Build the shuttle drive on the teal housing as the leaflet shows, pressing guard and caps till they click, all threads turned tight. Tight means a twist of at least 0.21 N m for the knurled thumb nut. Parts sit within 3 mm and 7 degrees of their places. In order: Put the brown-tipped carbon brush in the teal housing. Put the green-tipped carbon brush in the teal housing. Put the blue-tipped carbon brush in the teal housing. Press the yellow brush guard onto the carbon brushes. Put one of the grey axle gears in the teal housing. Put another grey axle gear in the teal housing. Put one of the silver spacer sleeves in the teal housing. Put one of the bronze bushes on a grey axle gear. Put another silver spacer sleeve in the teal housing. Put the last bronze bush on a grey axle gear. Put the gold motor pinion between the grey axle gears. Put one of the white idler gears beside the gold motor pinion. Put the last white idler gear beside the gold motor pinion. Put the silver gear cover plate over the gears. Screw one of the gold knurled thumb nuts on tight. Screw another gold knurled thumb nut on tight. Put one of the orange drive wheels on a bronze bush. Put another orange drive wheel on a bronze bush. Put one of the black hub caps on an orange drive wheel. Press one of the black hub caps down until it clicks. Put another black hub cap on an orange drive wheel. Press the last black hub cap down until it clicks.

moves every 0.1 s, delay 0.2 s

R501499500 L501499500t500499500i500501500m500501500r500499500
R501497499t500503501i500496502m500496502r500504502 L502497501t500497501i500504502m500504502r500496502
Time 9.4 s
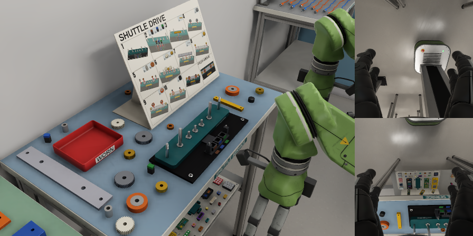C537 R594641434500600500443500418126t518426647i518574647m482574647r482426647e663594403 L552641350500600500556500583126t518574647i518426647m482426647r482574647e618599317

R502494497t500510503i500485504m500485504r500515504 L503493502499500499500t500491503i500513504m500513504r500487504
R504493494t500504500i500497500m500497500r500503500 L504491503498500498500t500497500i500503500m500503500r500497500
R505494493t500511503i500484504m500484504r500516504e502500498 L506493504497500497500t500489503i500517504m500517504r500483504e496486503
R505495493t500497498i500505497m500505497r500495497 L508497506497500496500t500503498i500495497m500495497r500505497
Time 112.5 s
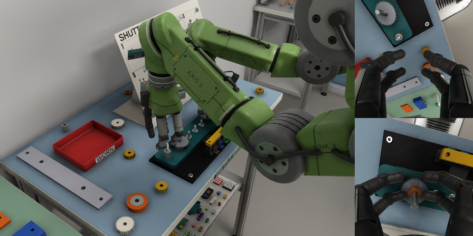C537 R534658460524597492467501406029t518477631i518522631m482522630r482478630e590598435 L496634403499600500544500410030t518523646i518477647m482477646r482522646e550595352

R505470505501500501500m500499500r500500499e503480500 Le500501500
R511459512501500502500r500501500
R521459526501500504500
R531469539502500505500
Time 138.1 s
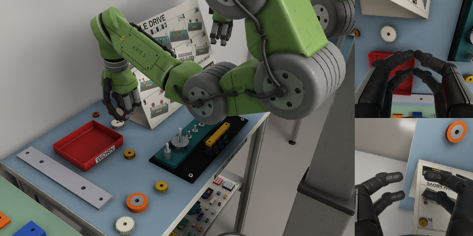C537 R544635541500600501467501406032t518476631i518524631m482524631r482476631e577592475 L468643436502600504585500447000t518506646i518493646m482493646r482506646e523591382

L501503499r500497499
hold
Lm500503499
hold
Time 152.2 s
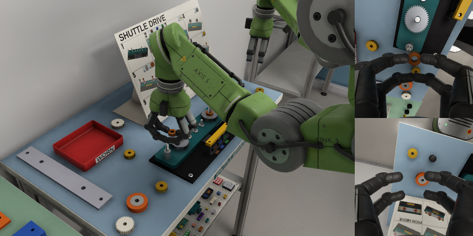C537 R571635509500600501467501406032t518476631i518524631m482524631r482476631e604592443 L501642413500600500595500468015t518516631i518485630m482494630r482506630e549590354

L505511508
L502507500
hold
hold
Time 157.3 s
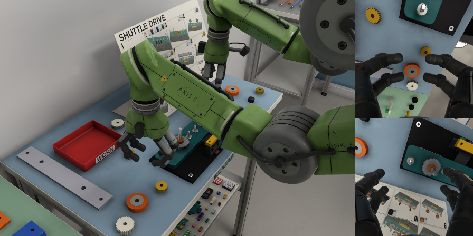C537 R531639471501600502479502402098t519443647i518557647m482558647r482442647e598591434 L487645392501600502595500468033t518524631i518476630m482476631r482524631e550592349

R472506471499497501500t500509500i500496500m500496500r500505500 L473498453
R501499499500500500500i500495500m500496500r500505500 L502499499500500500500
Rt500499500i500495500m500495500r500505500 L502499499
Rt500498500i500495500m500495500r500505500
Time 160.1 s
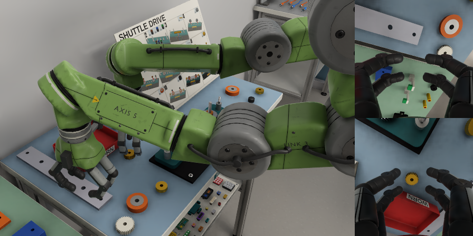C537 R476654420500600500493500400043t518470646i518530647m482529646r482471647e553583423 L457646372500600500595500468032t518524631i518476630m482476631r482524631e531592351

hold
hold
R502499501
R503499502 L502499501
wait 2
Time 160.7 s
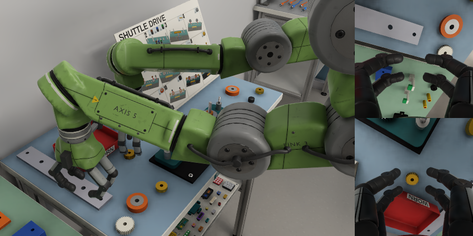C537 R476655420500600500493500400043t518470646i518530647m482529646r482471647e553584423 L457646372500600500595500468032t518524631i518476630m482476631r482524631e531592351

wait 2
Lt500505506i500494506m500494506r500506506
Lt500519514i500479515m500479515r500521515
Lt500533516i500462516m500462516r500538516
Lt500539510i500459509m500459509r500541509
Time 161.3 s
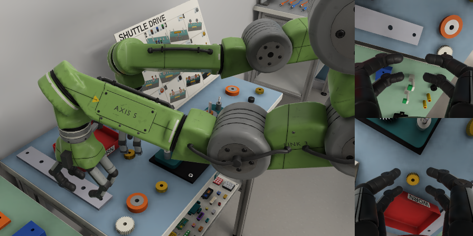C537 R476655421500600500493500400043t518470646i518530647m482529646r482471647e554584424 L457646372500600500595500468035t518525632i518474632m482475632r482525632e531592351

Lt500528502m500472501
Lt500516498i500487498m500487498r500513498
Li500496499r500504499
hold
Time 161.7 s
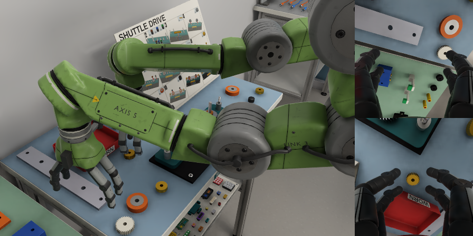C537 R477655421500600500493500400043t518470646i518530647m482529646r482471647e554584424 L457646372500600500595500468122t518568648i518430647m482430648r482570648e531592351

R502500500 Lt500501500
R502504501
R502510502
R502517503
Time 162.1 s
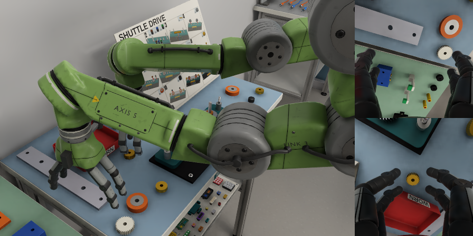C537 R477655421500600500493500400043t518470646i518530647m482529646r482471647e554584424 L457646372500600500595500468126t518574646i518426646m482426647r482574647e531592351

R502520502
R501515501
R501508500t500502500i500497500m500498500r500503500
R501503500t500504500i500495500m500495500r500505500
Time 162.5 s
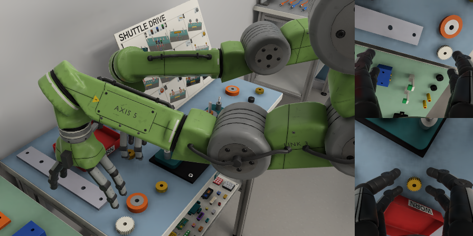C537 R477661421500600500493500400043t518470646i518530647m482529646r482471647e553586424 L457646372500600500595500468126t518574647i518426646m482426647r482574647e531592351

Ri500495500r500505500
R502500500t500504500i500495500m500495500r500505500
R502500500t500504500i500495500m500495500r500505500
R502501500t500504500i500495500r500505500
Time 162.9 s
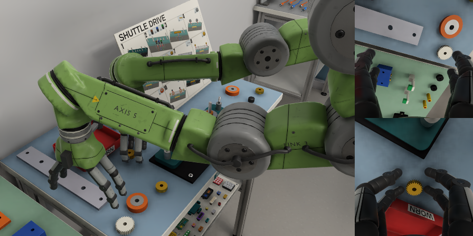C537 R477664421500600500493500400036t518474646i518526647m482526646r482475647e553586424 L457646372500600500595500468126t518574647i518426646m482426647r482574647e531592351

Rt500504500i500495500m500496500r500505500
Rt500504500i500495500m500495500r500501500
Rt500504501i500495500m500501500r500499500
Rt500504501i500495500m500501500
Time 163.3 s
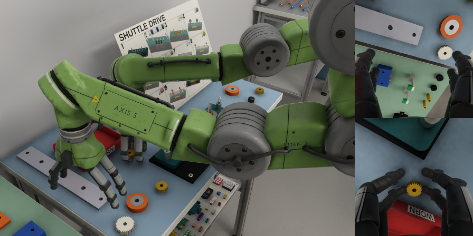C537 R477664421500600500493500400025t518479646i518520647m482522647r482479647e553587424 L457646372500600500595500468126t518574647i518426646m482426647r482574647e531592351

Rt500504500i500495500
Rt500506500i500495500r500501500
R501498500t500506500i500495500 L502498501
R502492500t500505500i500495500 L502495506501500500500
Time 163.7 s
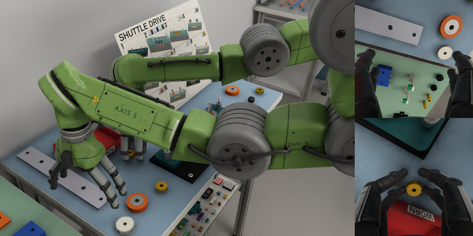C537 R477664421500600500493500400015t519484647i518514647m482522647r482478647e553587424 L457646372500600500595500468126t518574647i518426646m482426647r482574647e531592351

R504482501t500505500i500495500 L502492513503500499500t500498500i500502500m500502500r500498500
R514468506t500505500i500495500 L502491528506500498500t500496501i500506502m500506502r500494502
R526458512t500505500i500496500 L504493543509500497500t500498500i500502500m500502500r500498500
R542460519t500503499i500495498m500494499r500506499 L505496555511501496500t500497500i500501500r500499500
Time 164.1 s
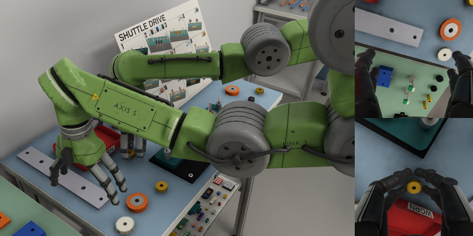C537 R477661421500600500493500400002t519491647i518508647m482522647r482479647e554586424 L457644374501600502595500468126t518574647i518426647m482427647r482573647e531591352

R553467525t500507496i500488494m500486496r500514496 L505499561513501496500t500497501i500505501m500505501r500495501
R560476529t500503499i500497499m500495500r500504500 L505501564514500495500t500499500i500501500m500501500r500499500
R563483529m500497501r500503501 L504503565514500495500t500495499i500506499m500506499r500495499
R562494528m500499502r500501502 L503504564514500496500t500490499i500509499m500509499r500491499
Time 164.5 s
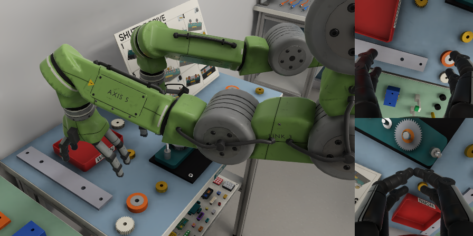C537 R491645428498600500493500400000t519494647i518506647m482517646r482484646e570587427 L458643395506599516594500467123t518569647i518430647m482430647r482570647e526589357

R558504526m500496501r500504501 L503505564515500496500t500498501i500503501m500503501r500497501
R544517520m500495500r500505500 L504506564515500496500t500502500i500499500m500500499r500501500
R529526513m500494500r500506500 L504507563515500496500t500498499i500503499m500504499r500497499
R514525507m500494499r500506499 L503508559514500496500t500492499i500504499m500503499
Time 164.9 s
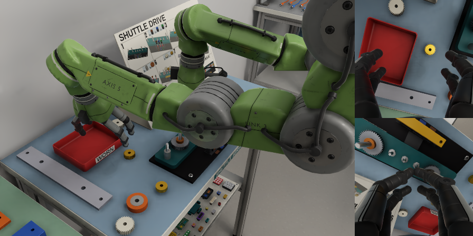C537 R515642440498600500493500400000t519494647i518507647m482513647r482488647e592590429 L459644422513593534594499467108t518562647i518438647m482439647r482562647e519587364

R506518502m500494500r500505500 L502509555513499496500t500495500m500505500r500497499
R501508500t500505498i500493497m500496498r500505498 L502510546510499497500t500497500i500503500r500497500
Rt500506498i500492497m500496498 L502510535508500498500i500503500
Rm500496497r500505497 L502509522506500500500t500501500i500501500r500498500
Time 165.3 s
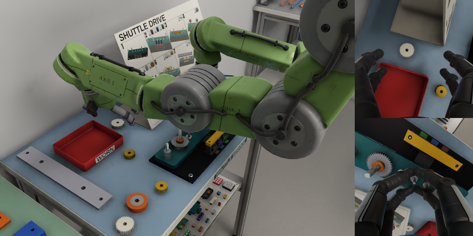C537 R523651444500600500493500400000t519494647i518507647m482507647r482493647e598594429 L460648447519585550594499467102t518558647i518440647m482441646r482559647e512586374

L502507511504499500500t500497501i500508501m500509501r500491501
Rt500504498 L502505503t500499500i500501500m500501500r500499500
Ri500493497r500504498 Lt500496500i500505500m500504500r500495500
Lt500500499i500497499m500496499r500504499
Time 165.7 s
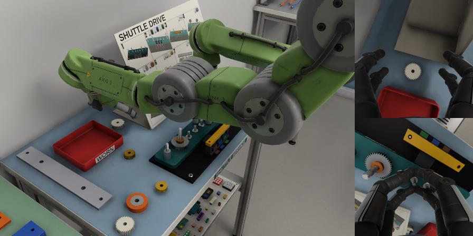C537 R523651444500600500493500400000t519495647i518507647m482507646r482494646e599594429 L460652458521580556594499467098t518558647i518444647m482445647r482555647e509586379

hold
Lt500502500i500497500m500496500
Ri500494497
R501500499
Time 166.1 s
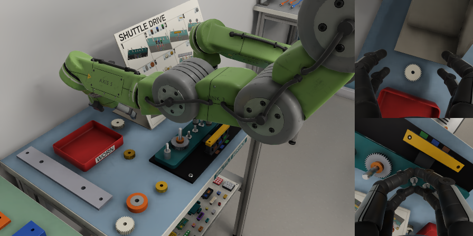C537 R523651444500600500493500400000t519494647i518506647m482507646r482494646e598594429 L460652458520580557594499467095t518556646i518445646m482445646r482555646e509586379

Rt500503497
hold
Rt500503498r500503498
Ri500495498
hold
R501499499t500501499i500498498m500499499r500501499 L501497498499500501500t500498500i500502500m500502500r500499500
Rt500491500i500509500m500508500r500492500 L500493494497498502500
R501498499t500480500i500520500m500518501r500482501e499499500 L499492488495496502500t500496500i500504500m500504500r500496500e507504495
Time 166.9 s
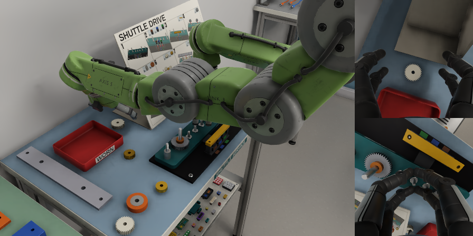C537 R523651444500600500493500400000t519493646i518506647m482507646r482494646e598594429 L460652458520580557594499467097t518557647i518443647m482443647r482557646e509586379

Rt500479500i500522501m500520501r500480501 L498494483492494503500t500495500i500505501m500505501r500493501
R501495499 L497498479489492503500t500499500i500502500m500502500r500497500
R501488500t500495500i500507500 L498499478488492503500t500498500i500504500m500504500r500496500
R503482503500499499500 L500500478489492502500t500498500r500495500
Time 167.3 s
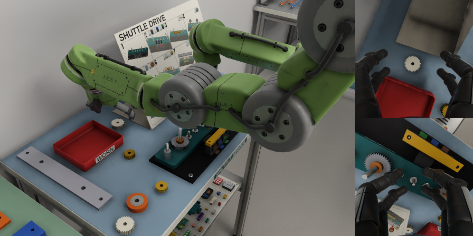C537 R523651444500600500493500400035t518473646i518525647m482524647r482477647e598594429 L459650453514585551596500473088t518552647i518448647m482448647r482552647e512588376

R507478508500497498500t500501500e496496502 L503499478490492502500t500497500i500504500m500504500e505499498
R515478517500494494500 L506498478490491502500t500497500i500504500m500504500r500495500e513503493
R526480530500491490500 L510497479491491502500t500497500i500504500m500504500r500496500
R532486538499492486500i500499500 L513497479492492501500t500492500i500504500m500504500r500495500
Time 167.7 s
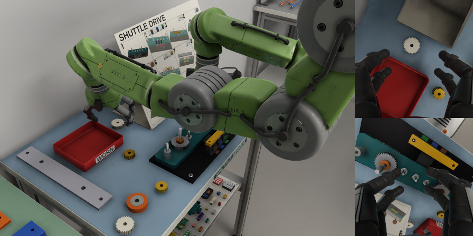C537 R524644446502600500495500400041t518471646i518528647m482528647r482472647e598592429 L459650444506592539599500485082t518550647i518451647m482451647r482547647e517588374

R533493540500496483500 L515497480493493500500t500497500i500505500m500505500r500496500
R534501540501498485500i500499500r500499500 L516499481495494500500t500493500r500495500
R537510541501495490500i500501500 L515503483496495500500t500496500i500505500m500505500r500496500
R542517541500490496500 L514505482494495500500t500496500i500505500m500505500r500495500
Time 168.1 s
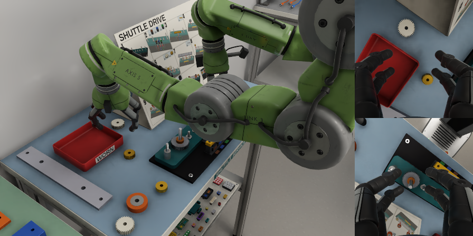C537 R537639461521598501504500400040t518472646i518528647m482528647r482472647e596586432 L464649435501596529600500497072t518544647i518456647m482456647r482542647e523590370

R545519542500485502500 L512503481492494500500t500495500i500505500m500505500r500496500
R546518543500480507500 L511502480490493499500t500495500i500505500m500505500r500495500
R546515546499476510500 L510501480488492499500t500495500i500505500m500505500r500495500
R543512546498475511500i500499500 L509502480488492499500t500495500i500505500m500505500r500495500
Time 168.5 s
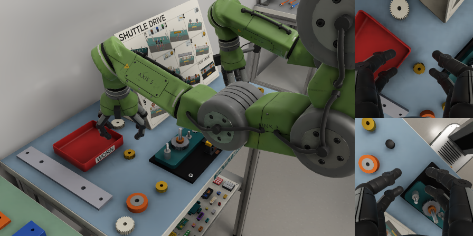C537 R553646479523597503520499402041t518472646i518529647m482528647r482472647e600592434 L469651428499598521600500505060t518538647i518462647m482462647r482537647e530591366

R538509543497475511500 L508505480488492498500t500495500i500505500m500505500r500495500
R531508537497477509500 L506506483490494498500t500496500i500505500m500505500r500496500
R525508530497481507500 L504508489493496499500t500496499i500506499m500506499r500494499
R517509521498487505500 L502506494t500499500i500502500m500502500r500499500
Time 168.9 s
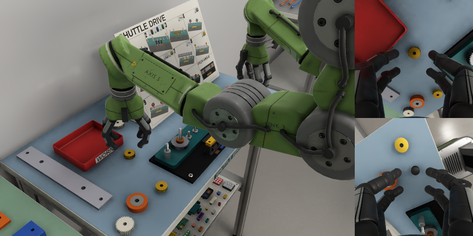C537 R569650497507600503552499414040t518472646i518528647m482528647r482472647e608602433 L473652419500600505599500516048t518531647i518467647m482467647r482531647e531590366

R510508512499493503500 L502503497m500501500
R505506505500497502500
hold
R501500499
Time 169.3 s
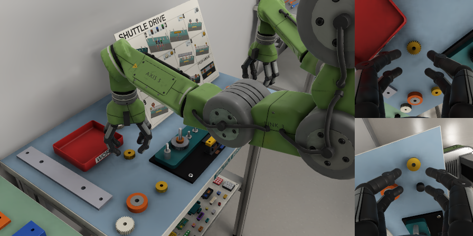C537 R575654505500600500565500424040t518472646i518528647m482528647r482472647e608605436 L473655417500600500598500518044t518530647i518470647m482470647r482529646e532590366

hold
hold
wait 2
L500500499
hold
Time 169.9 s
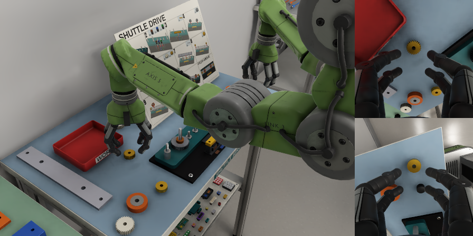C537 R575655505500600500565500424040t518472646i518528647m482528647r482472647e608606436 L473655417500600500598500518044t518530647i518470647m482471647r482530647e532590366

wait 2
L500504498
L500510498
L501517498
L501520499
L501517499500500500500
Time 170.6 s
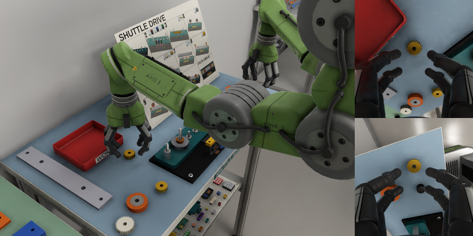C537 R575655505500600500565501424040t518472646i518528647m482528647r482472647e608606436 L473657417500600500598500518044t518530647i518470647m482471647r482530647e532591366

L500511499
hold
L501501499
hold
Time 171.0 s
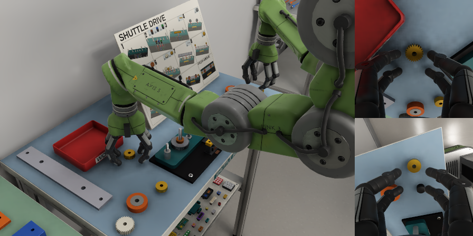C537 R575655505500600500565501424040t518472646i518528647m482528647r482472647e608606436 L473664417500600500598500518044t518530647i518470647m482471647r482530647e531593367

Lt500497500i500503500m500503500r500497500
Lt500495500i500506500m500505500r500495500
Lt500495500m500505500r500495500
Lt500495500i500506500m500505500r500495500
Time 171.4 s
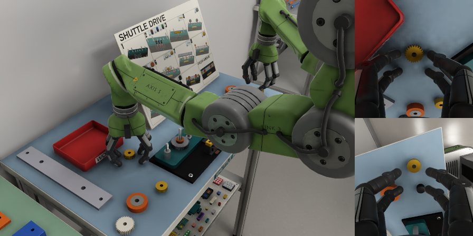C537 R575655505500600500565501424040t518472646i518528647m482528647r482472647e608606436 L473664417500600500598500518041t518528647i518471647m482472647r482528647e531593366

Lt500495500i500506500m500505500r500495500
Lt500495500i500506500m500505500r500495500
Lt500495500i500506500m500505500r500495500
Lt500499500i500501500m500505500r500495500
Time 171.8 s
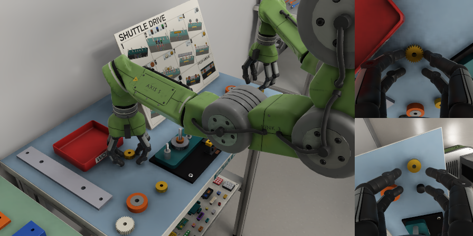C537 R575655505500600500565500424040t518472646i518528647m482528647r482472647e608606436 L473664417500600500598500518027t518522647i518479647m482478647r482522647e531593366

Lt500500499m500505500r500495500
Lm500505500r500495500
Li500501499m500505500r500495500
Lm500505500r500495500
